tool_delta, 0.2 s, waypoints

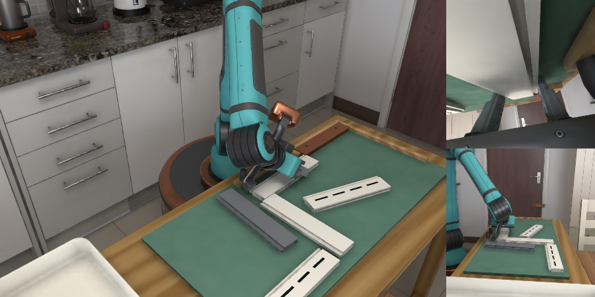R 177 608 839, 55 63 54, -70 0 72, 48. Camera 1377, 0 55 84, 100 1 0

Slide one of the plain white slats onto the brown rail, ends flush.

R497501504500500500495
